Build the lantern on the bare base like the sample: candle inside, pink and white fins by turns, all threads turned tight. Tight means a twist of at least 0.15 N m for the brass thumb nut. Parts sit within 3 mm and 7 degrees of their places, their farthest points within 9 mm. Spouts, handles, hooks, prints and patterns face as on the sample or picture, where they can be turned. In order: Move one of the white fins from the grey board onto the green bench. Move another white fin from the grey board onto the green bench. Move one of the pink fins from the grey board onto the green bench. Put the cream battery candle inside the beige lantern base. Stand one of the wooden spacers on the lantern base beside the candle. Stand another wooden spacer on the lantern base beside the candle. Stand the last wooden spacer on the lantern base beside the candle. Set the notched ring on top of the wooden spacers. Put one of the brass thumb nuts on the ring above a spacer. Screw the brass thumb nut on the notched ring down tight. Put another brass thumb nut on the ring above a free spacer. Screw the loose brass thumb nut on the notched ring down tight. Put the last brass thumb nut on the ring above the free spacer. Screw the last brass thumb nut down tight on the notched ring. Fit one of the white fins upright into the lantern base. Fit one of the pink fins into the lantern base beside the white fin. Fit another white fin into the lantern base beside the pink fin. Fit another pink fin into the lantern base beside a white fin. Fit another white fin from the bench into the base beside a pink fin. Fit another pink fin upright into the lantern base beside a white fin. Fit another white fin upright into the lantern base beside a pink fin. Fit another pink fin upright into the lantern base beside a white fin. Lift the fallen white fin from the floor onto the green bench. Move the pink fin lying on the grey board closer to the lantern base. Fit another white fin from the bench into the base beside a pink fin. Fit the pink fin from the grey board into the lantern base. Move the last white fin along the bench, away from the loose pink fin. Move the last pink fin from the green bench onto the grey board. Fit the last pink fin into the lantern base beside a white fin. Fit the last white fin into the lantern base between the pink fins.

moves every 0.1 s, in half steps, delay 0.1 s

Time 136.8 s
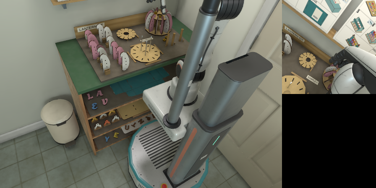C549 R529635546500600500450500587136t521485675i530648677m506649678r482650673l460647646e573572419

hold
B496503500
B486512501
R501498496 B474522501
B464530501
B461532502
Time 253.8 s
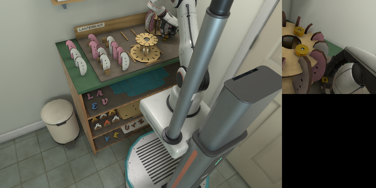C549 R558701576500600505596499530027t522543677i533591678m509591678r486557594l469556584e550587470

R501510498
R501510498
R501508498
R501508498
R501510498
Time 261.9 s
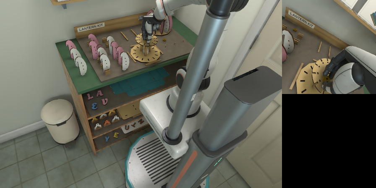C549 R519674518500600500475500597014t520547677i534582678m509584678r486561580l469560572e566558404

R502504499498532499500
R503504497501538498500
R503504497501544498500
R502504499501558498500
R502504499499574498500
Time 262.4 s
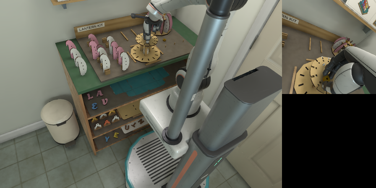C549 R519674518499600500510500600014t520548677i534582678m509584678r486561580l469560572e565558407

R501504498499584498500
R501504498499594498500
R501504498499600498500t502511497
R501504498499606498500
R501504498496606499500
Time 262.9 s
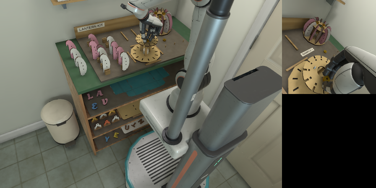C549 R518674518500600501581499559014t520547677i534582678m509584678r486561580l469560572e550562425

R501504498496606499500
R501504498496606499500
R501504498498606501500
R501504498498604501500t502507498i499495498m500498499
R501504498498594501500t500502500i500499500m500499500
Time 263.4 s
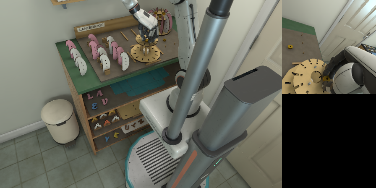C549 R518674518501600502594500465014t521547677i534582678m509584678r486561580l469560572e539572447

R501504498498574501500t500499500i500501500m500501500
R501502498498538501500t500498500i500501500m500502500
Rt500498500i500502500m500502500
Rt500498500i500502500m500503500
R501500498499500502500t500496500i499506500m500504500r500499502l500499502
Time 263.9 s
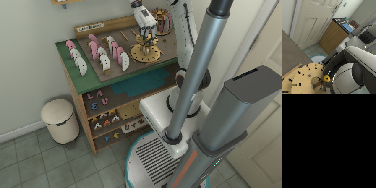C549 R518675518501600500570499429019t521545677i535585678m509586678r486561580l469560572e539576453

Rt501498500i499506500r500498506l501496504
Ri499504500r500498505l500498506
Ri500501500r500498509l502497506
R501496498499488502500i500499500l501499508
R501494496499472502500r500499507
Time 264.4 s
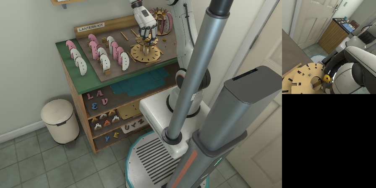C549 R518675518500600500571500429026t521543677i534591678m509590678r486558588l469556579e539576453

R502494494500452500500r500500503
R501496496502432501500r500500503l500500502
R501498498502416501500
R502498499501404498500
R503496497501396498500
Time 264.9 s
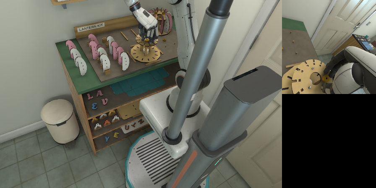C549 R518674518499600500598501481026t521543677i534590678m509590678r486557594l469555585e541568439

R503496497502394501500
R503496497502392501500
R502498499502394501500
R502498499502398501500
R503498497501402502500
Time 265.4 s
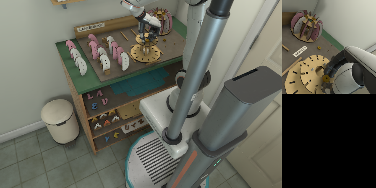C549 R518674517500600499569501572026t521543677i534590678m509590678r486557594l469555585e557559417

R503496497503412503500
R502496499503424503500t500502500i500498500
R504498501503444503500t500507500i500494500m499495500
R504502501501464502500
R502502501502488501500t500507499i500494499m500495500
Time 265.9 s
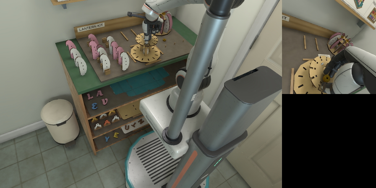C549 R519674517500600499507501600020t521546677i534587679m509588678r486557594l469555585e565558406

R502500501502510501500t500502499i499497499m501500500
R501500498499534502500t500507498i499496499m500499499r500500499l501500499
R500500500499556502500t501510497i499494498m499497498r500500496l501501496
R500500500500576500500t502513497i499493498m499494498
R500500500499588498500r500500496l501501496
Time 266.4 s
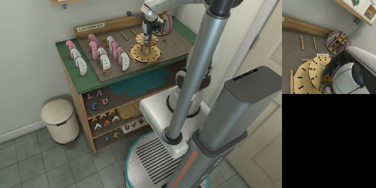C549 R518674517499600500534501594016t521548677i534585678m509586678r486557592l470556582e562559411

R500500500499596498500i498493498r500500496l501501496
R500500500499604498500m500496498r500500496
R500500500499606498500t501512496r500501496l500501497
R500500500496610499500r499501496l500501497
R502500501496612501500
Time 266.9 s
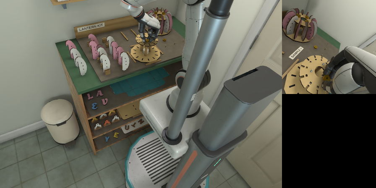C549 R518674517500600502596500528015t522549677i534586679m509585677r486558586l470557577e544565433

R502500501496612501500r499501496l500501497
R502500499496610499500t501508498i499495499m500498499r500501498
R501500498498598501500t500502500i500499500m500499500r500500501l500500501
R501500498498576501500t500499500i500501500m500501500
R502500499498540501500t500499500i500502500m500502500
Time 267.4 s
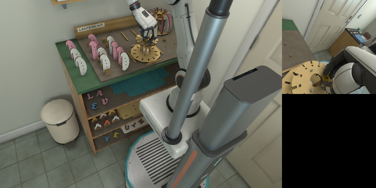C549 R518675518501600501577500437017t521547677i534586679m509585678r486558583l469558575e539575452

R502500499t500499500i500503500m500503500r500500501
R502500499499502502500t501499500i500503500m500503500
Rt501497499i500504500m500503500
Rm500501500
R501498498
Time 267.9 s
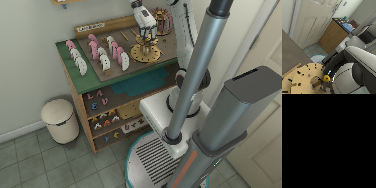C549 R518675518500600500570500428024t522544677i534590679m509589677r486558584l469558576e539576453

Rt500499500r500500503l500500502
R501496496i500499499r500499506
Rm500501500r500499506l501497505
Rt500501500r500499506l501497505
Rr500500503l501498504
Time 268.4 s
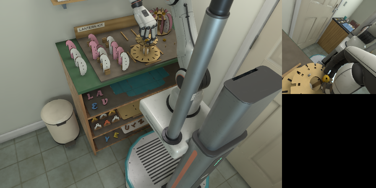C549 R518674517500600500570500428026t522542676i534590678m509589677r486557590l469556580e539576453

Rr500500502l500500503
Rr500500501
R502498499500488500500
R502496499500474500500l501500501
R501494496500454500500
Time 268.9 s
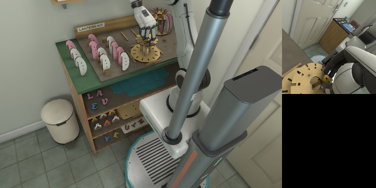C549 R518674517500600500574500433025t522543676i534590678m509590677r486557593l469555584e539575451

R502496499500434500500
R502496499500418500500
R503498497502404501500
R501496496502396501500
R501496496502394501500
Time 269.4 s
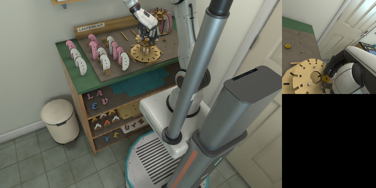C549 R518674517500600499600500499025t522543676i534590678m509590677r486557594l470555584e543566435

R502496499502394501500
R504498499502396501500
R502496499502398501500
R503496497502402501500
R503496497503412503500
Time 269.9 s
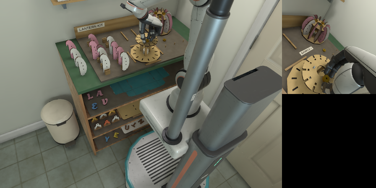C549 R518674517500600498556501583025t522543676i534590678m509590677r486557594l470555584e560559414

R502498499503424503500
R502498501501440502500t499504500i500496500m500496500
R504500501501460502500
R504502501t500504500i499496500m500496500
R502502501501508502500t500504500i499495500m500501500
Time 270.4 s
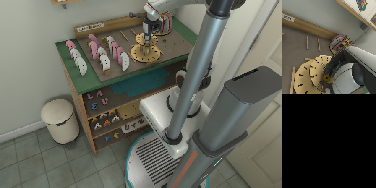C549 R519674517500600499503501600019t521547676i534587678m509587678r486557594l470555584e565558405

R501500498500532500500t500499500i499500500m500501500
R501500498500556500500t501503499i500499499m500498499r500500499l500500499
R500500500500574500500t501507498i499496499m500495499r500500496l500501497
R500500500501588498500t501510497i499494498m500494498l501500496
R500500500499596498500r500500496l501501496
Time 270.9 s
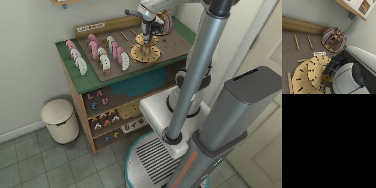C549 R519674517499600500547501588016t521549676i534586678m509585677r486557591l470556582e559559414

R500500500499602498500t501509497i499494498r500500496l501501496
R500500500498606499500m500497499r500500496
R500500500496610499500r500501496l500501497
R502500501496612499500t501509498r500501496l500501497
R502500501496612499500r500501496l500501497
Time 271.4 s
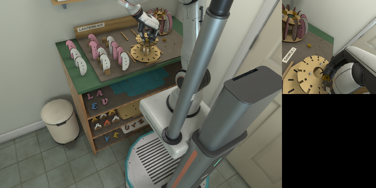C549 R518674517500600501600500510014t521549676i534586678m509584677r486557585l470557577e542567437

R502500499498610501500t501507498i499496499m500498499r500500498
R502500499498598501500t500502499i500499500m500499500r500500501l500500501
R502500499498580501500t500500499i500501500m500501500r500500503
R502500499497544503500t500499500i500502500m500502500
Rt501499500i500503500m500503500r500500501
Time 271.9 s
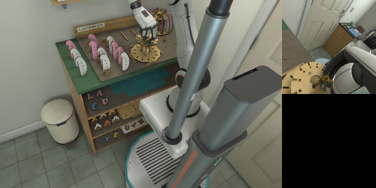C549 R518675517501600501572500430017t521546676i534586678m509584677r487557585l469558576e539576452

R502498499498502501500t501500500l501499501
hold
Rm500501500
hold
Rt501501499
R502500499
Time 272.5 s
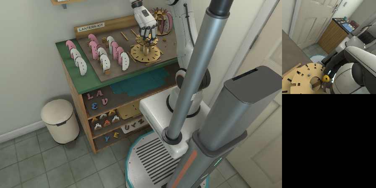C549 R518675517500600499570499428021t521545675i534589678m509587677r487557585l470557577e539576453

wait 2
R502498501502498501500t501502500
R502496501502484501500
R502494499500468500500
R501494496500448500500t500501500
R501496496502430501500
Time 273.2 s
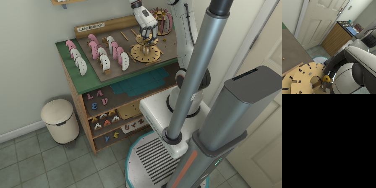C549 R518674518500600500581500441021t522546676i534589678m509587677r487557585l470557577e539574449

R503496497502412501500
R503498497500402500500
R503498497501396498500
R502498499502394499500t499502500
R502496499502394501500
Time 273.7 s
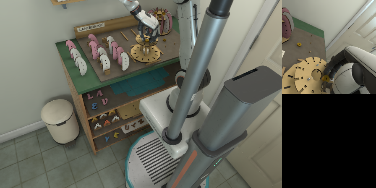C549 R519674518500600499597500524021t522546676i534589678m509587677r487557585l470557577e547563429

R503496497502394501500
R505496497502396501500t499502499
R505498497504402501500
R502498499503416503500t499501499
R502498499501428502500t499498500i500498500m500500501r499500508l500498508
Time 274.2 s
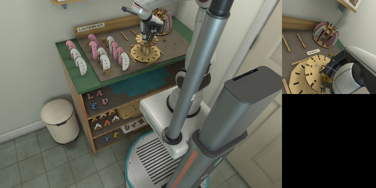C549 R519674517501600499537501593020t521546676i534589678m509587677r487557585l470557577e563559410

R502498501501446502500t500497501i500495500m500497501
R502500501503468503500t501496501l500499506
R502502501503492503500i499500500m500495500r500500502
R502500499502514501500i499501500m500495500
R501500498500540500500m500495500
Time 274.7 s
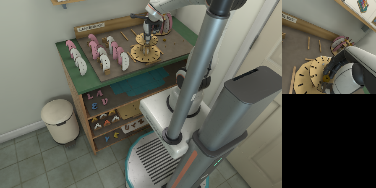C549 R519675518500600500505500600021t521543676i534586678m509584678r486557593l470555585e565558406

R501500498500560500500t500503500i500496499m500499499
R500500500498578499500t500507499i500494499m500498498r500501497l500501497
R500500500498592499500t501511498i499492498m500496497r500500496l501501496
R498500499498600499500r500500496
R498500499499604498500t502510497i499494498m499495498r500500496l501501496
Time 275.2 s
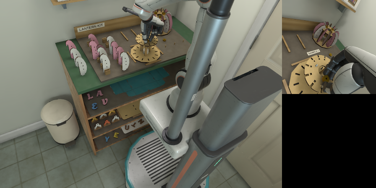C549 R519674517499600500567500575016t521546676i534584678m509582677r486557590l470556582e555560419

R498500499499608498500i499493498m499495498r500500496
R498500501498612499500r500501496l501501497
R499500502498612499500r500501496l500501497
R501500502496614501500m500496499r500501496l500501497
R502500501496608501500t501506499i499497499m500498499r500500499l500500499
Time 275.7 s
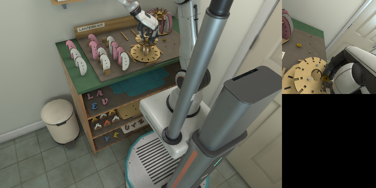C549 R518674517500600502598500483015t521546676i534584678m508581677r486558585l470558577e540570443

R502500501498596501500t500501500i500501500m500501500r500499502l500499502
R502500501498570501500t500499500
R502500501498534501500t501499500i500502500m500502500r500500502
Rt501498500i500503500m500502500
Rm500502500l501500500
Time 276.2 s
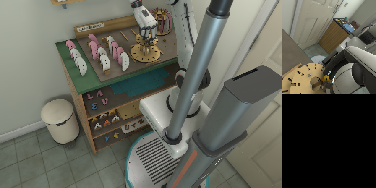C549 R518675518501600500570500428019t520544676i534585678m508583677r486557586l469557578e539576453

Rm500502500
R502498499500492500500
R502494499502478501500i500502500m500504500r500500503l500500502
R501494498502460501500m500504500
R501496498500440500500l500500502
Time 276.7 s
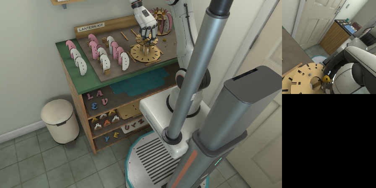C549 R518674518500600500577500436023t521543676i534588678m508587677r486557588l470557579e539574450

R501498496500422500500t500501500r499500503l500500502
R503498497502406501500l500500502
R503496497502398501500t501500500m500501500r500500503l500500502
R503496497502396499500r500500503l500500502
R502496499502394499500r500500502
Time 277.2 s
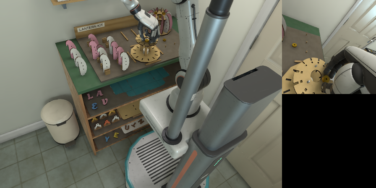C549 R519674517499600500599501513025t521543676i534589678m508589677r486557592l469557582e545564432

R502498499502394501500l501499501
R502496499502396501500l501499501
R503496497502400501500
R503498497502408501500l500499501
R502498499503420503500
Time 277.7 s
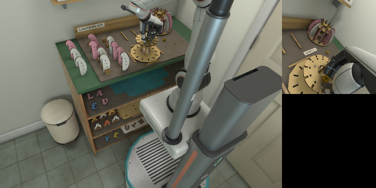C549 R519674517500600499545501589025t522543676i534589678m508590677r486557594l470556584e561559411

R502498499503434503500t500503501i500496500m500497501
R504498501503454503500i500495500m500496501
R504500501501476502500t500504500i500495500
R502500501502502501500t500506500i499500500m501494500
R501500498500524500500t500506500m501494500
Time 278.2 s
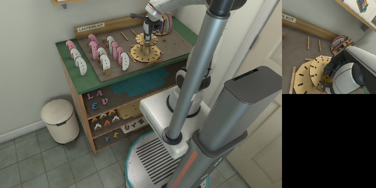C549 R519675517500600500503500600019t522546677i534586679m508586678r486557594l469555584e565558405

R501500498500548500500t499500500m500494500
R500500500500568500500t500503498i500494498m499498498
R499502502500586500500t501508497i499491498m499497497r500500497l501501497
R499500502500596500500t502513496i499490498m500497497r500500496l501501496
R498500499498600499500i499493499r500500496
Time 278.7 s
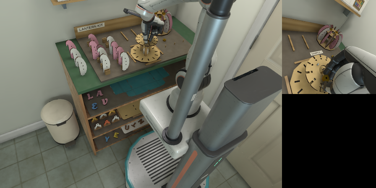C549 R519675517499600501558500582015t520547677i534585678m508582677r486557592l470556583e557559417

R498500499498606499500i499494498r500500496l501501496
R499500502496610499500r500500496
R499500502496612499500t504512497r500501496l501501497
R501500502496614499500r500501496l500501497
R502500501498612501500t503510497m500498499
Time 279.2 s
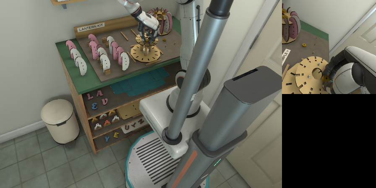C549 R518674517500600502600500495014t520548676i534585678m509581677r486558586l470557577e541569440

R502500501498602501500t501504499i499498499m500499500r500499500l500499500
R504500501498588501500t500499500i500501500m500501500r500499502l500499502
R504500501498556501500t500499500
R504500501498522501500t500498500i500502500m500502500
Rt501498500i500503500m500503500
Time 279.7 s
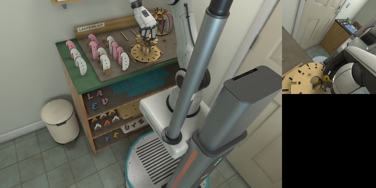C549 R518675518500600501570500429017t519546677i534586678m509583677r486557586l469557578e539576453

Rt501497500i500504500m500504500
Rm500504500l501500500
R501498498500498500500m500504500r500500503l501500502
R501496498500486500500t501500500r500501504
R501494498500472500500m500502501r499501505l500500502
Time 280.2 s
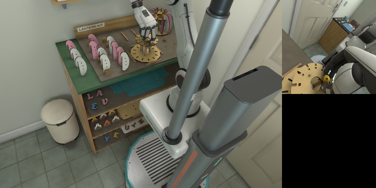C549 R518675518500600500571500429025t520543677i534590678m509588677r486557588l470557579e539576452

R501494496500452500500r500500503l500500502
R503496497500434500500r500500503l500500502
R503498497502416501500r500500502l500500502
R502498499502402501500r500500502l500500502
R501496498502396501500
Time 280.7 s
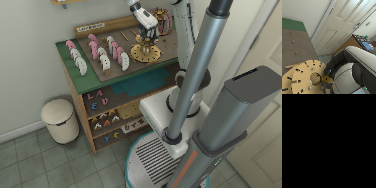C549 R519674517499600500598501481026t521543677i534590678m509590678r486557593l469557582e541568439

R501496498502394501500l501499502
R503496497502392499500
R503498497502396499500
R503498497502398501500
R502498499501402502500
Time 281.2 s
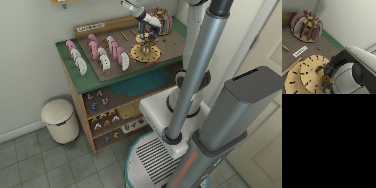C549 R519674517500600499569500572026t521543677i534590678m509590678r486557594l470556584e557559417

R502496499501412502500
R502496499503422503500t500501500i499499500m500499500
R502498499503442503500t500505500i499494500m500495500
R504500499503464503500m500495500
R502502501501488502500t500505500i500494500m500494500
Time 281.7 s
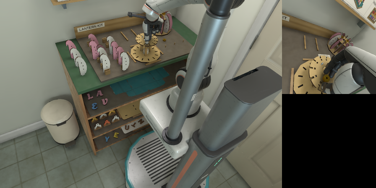C549 R519674517500600500506500600020t521546677i533588679m509587678r486557594l470556584e565558405

R502500501502510501500t500505500i500500499m500494500
R501500498500534500500t500501500i500497499m500499500
R501500498500558500500t501505498i499496498m500498498r500500499
R500502500500576500500t501508497i499492498m500496497r500500496l500500497
R500500500500590500500t502511497i499491498m500494497l501500496
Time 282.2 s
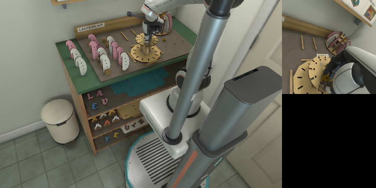C549 R519675517499600500534500594016t521548677i534586678m509584678r486557593l470556584e562559411

R500500500498598499500i499492498r500500496l501501496
R500500500498602499500r500500496l501501496
R500500500496608499500t501511497i498494498m499497499r500500496
R500500500496612499500r499500496l500501497
R499500502496612499500r499501496l500501497
